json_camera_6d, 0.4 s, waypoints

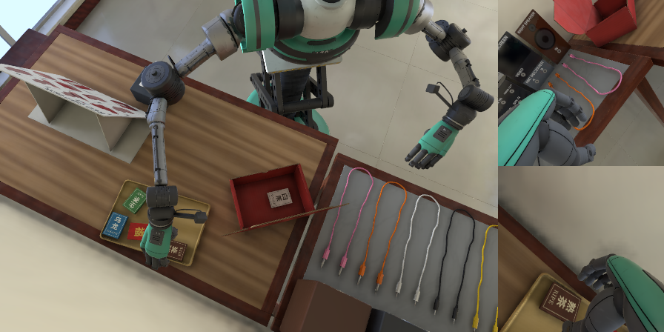R -229 235 869, -3 33 94, -28 90 -32, 65, tips 15 7 124, 21 87 126, 4 87 125, -13 87 122, -28 89 109. L 521 -36 949, -3 45 89, 68 -65 35, 35, tips 15 -22 124, 21 -72 125, 4 -72 125, -12 -72 121, -27 -74 109. Base. Camera 975, 3 -33 -94
{"right": {"position": [-0.229, 0.235, 0.869], "rotation": [0.960, 0.274, -0.061, -0.278, 0.905, -0.322], "gripper": 0.065, "thumb": [0.015, 0.007, 0.124], "index": [0.021, 0.087, 0.126], "middle": [0.004, 0.087, 0.125], "ring": [-0.013, 0.087, 0.122], "little": [-0.028, 0.089, 0.109]}, "left": {"position": [0.521, -0.036, 0.949], "rotation": [-0.734, -0.616, 0.288, 0.679, -0.648, 0.345], "gripper": 0.035, "thumb": [0.015, -0.022, 0.124], "index": [0.021, -0.072, 0.125], "middle": [0.004, -0.072, 0.125], "ring": [-0.012, -0.072, 0.121], "little": [-0.027, -0.074, 0.109]}, "base": [0.000, 0.000, 0.000]}

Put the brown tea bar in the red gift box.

{"right": {"position": [-0.226, 0.244, 0.913], "rotation": [0.960, 0.273, -0.060, -0.278, 0.905, -0.322], "gripper": 0.065, "thumb": [0.015, 0.006, 0.124], "index": [0.021, 0.087, 0.126], "middle": [0.004, 0.087, 0.125], "ring": [-0.012, 0.087, 0.122], "little": [-0.028, 0.089, 0.109]}, "left": {"position": [0.521, -0.036, 0.949], "rotation": [-0.734, -0.616, 0.287, 0.679, -0.648, 0.345], "gripper": 0.035, "thumb": [0.016, -0.022, 0.125], "index": [0.022, -0.072, 0.126], "middle": [0.004, -0.071, 0.125], "ring": [-0.012, -0.072, 0.122], "little": [-0.027, -0.074, 0.109]}, "base": [0.000, 0.000, 0.000]}
